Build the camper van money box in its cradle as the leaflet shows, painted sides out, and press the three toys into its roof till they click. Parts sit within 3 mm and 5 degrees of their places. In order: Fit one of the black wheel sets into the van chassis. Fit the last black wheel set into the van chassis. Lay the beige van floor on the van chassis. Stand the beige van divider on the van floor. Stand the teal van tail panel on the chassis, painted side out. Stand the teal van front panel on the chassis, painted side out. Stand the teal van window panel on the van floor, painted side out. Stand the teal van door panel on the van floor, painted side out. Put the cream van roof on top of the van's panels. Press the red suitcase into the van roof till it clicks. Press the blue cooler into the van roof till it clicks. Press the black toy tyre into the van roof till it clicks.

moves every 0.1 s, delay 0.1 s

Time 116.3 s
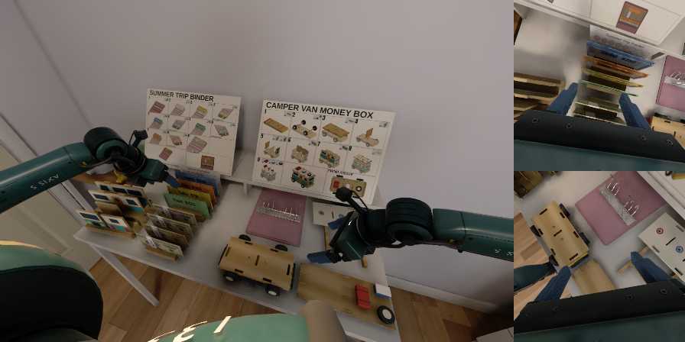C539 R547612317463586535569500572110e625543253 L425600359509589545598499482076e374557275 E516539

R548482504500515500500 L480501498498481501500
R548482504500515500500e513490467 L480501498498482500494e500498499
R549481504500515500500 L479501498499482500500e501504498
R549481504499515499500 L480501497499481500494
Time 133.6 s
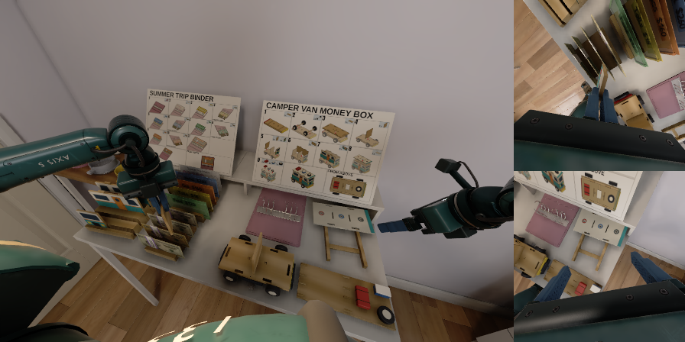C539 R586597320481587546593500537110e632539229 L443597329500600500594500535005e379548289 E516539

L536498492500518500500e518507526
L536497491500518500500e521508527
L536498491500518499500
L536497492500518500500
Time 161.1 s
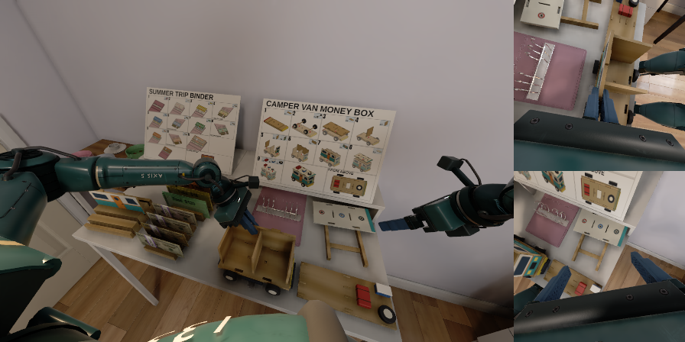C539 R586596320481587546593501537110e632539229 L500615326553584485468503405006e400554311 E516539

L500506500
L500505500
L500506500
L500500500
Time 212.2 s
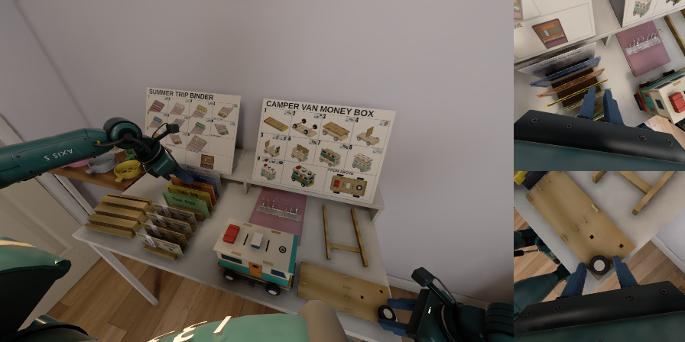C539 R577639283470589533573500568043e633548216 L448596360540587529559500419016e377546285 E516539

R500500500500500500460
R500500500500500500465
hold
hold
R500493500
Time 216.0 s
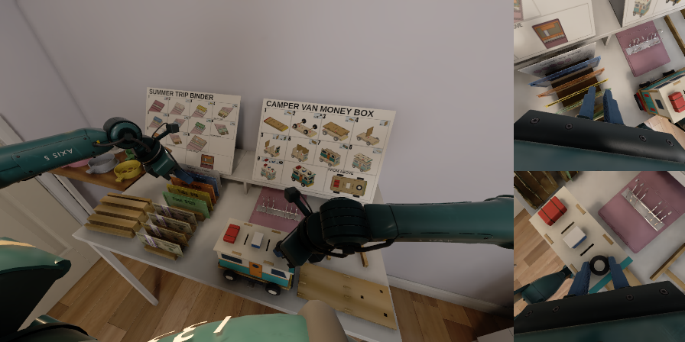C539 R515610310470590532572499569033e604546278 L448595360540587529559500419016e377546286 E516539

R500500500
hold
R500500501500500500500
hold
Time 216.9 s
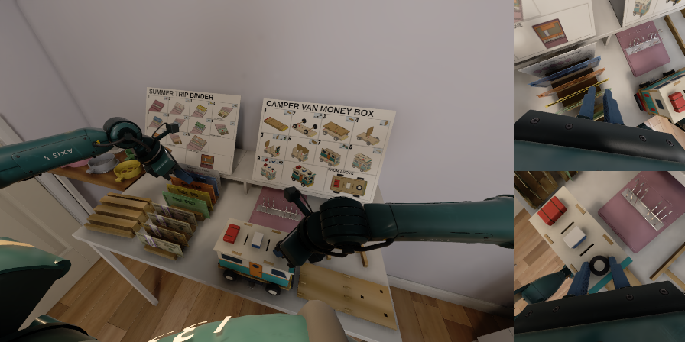C539 R515610309470590532572500569044e604546278 L448596360540587529559500419016e377546285 E516539

hold
hold
hold
R504485495
R511472492500501500500
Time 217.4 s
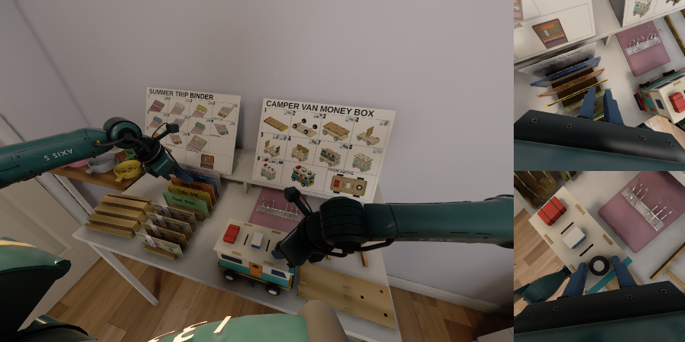C539 R516605308470590532572500569046e605545277 L448596360540587529559500419016e377546285 E516539

R525475496500503501500
R539485503500505501500
R548492508501507501500e532493463
R552495510501509501500e530495460
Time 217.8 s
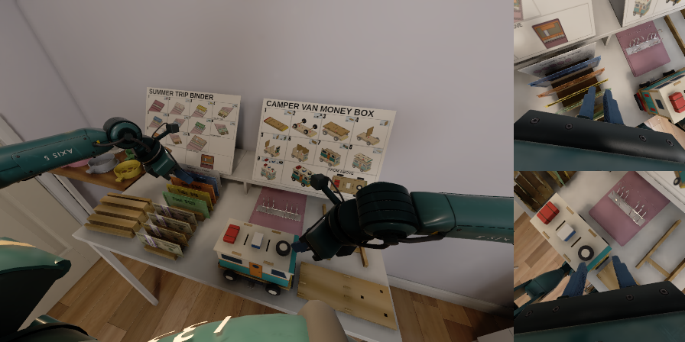C539 R531599309471589535577500564046e617540265 L448596360540587529559500419016e377546285 E516539

R553496510501509501500e527498458
R553497509501508501500e523500458
R553497510501509501500e520501459
R555496511502509501500e515500461
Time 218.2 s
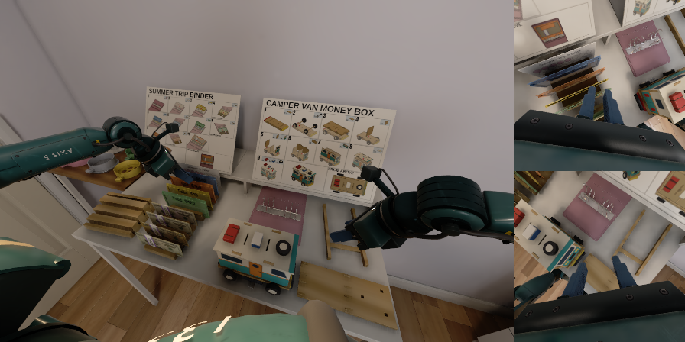C539 R554598314475588540585501553046e628540246 L448596360540587529559500419016e377546285 E516539

R554497510502509500500
R553497510501509500500
R554496511501509501500
R550497509501508501500
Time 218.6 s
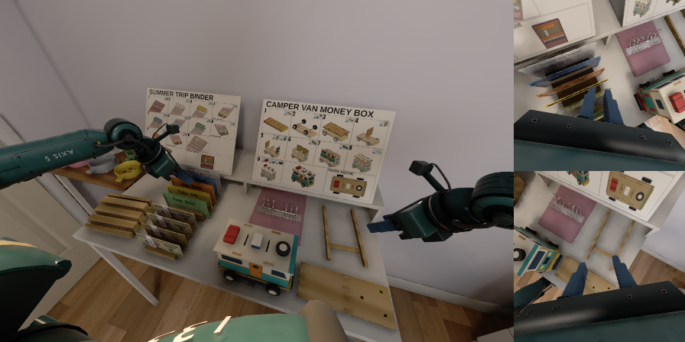C539 R578597318479587545591501541046e632541232 L448596360540587529559500419016e377546285 E516539

R531498505501505500500
R510499502
hold
hold
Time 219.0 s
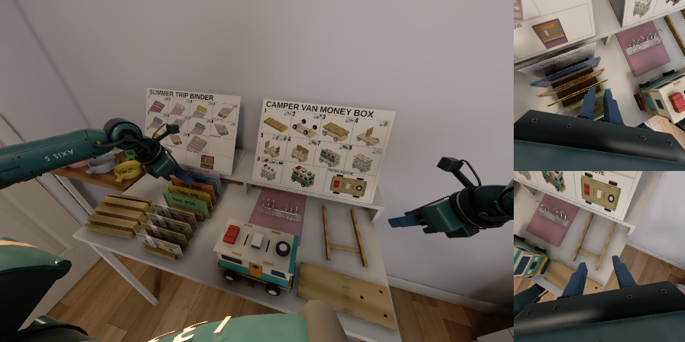C539 R586596320481587546593501537046e633541228 L448596360540587529559500419016e377546285 E516539

hold
hold
hold
hold
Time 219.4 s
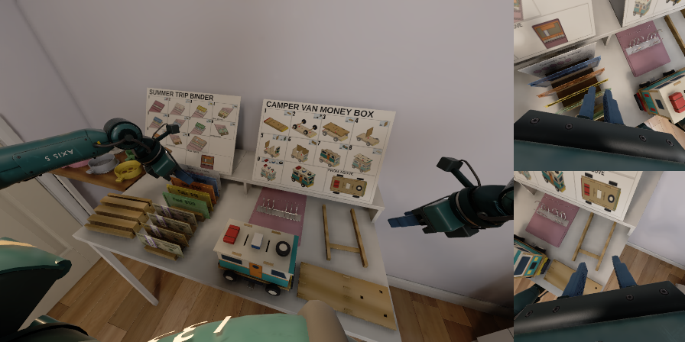C539 R586596320481587546593500537046e633541228 L448596360540587529559500419016e377546285 E516539

hold
hold
hold
hold
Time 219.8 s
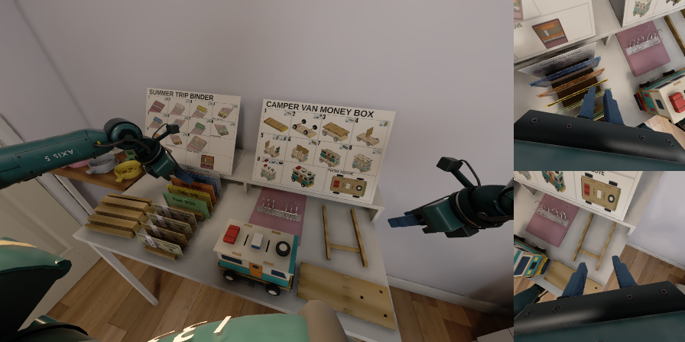C539 R586596320481587546593500537046e633541228 L448596360540587529559500419016e377546285 E516539

done
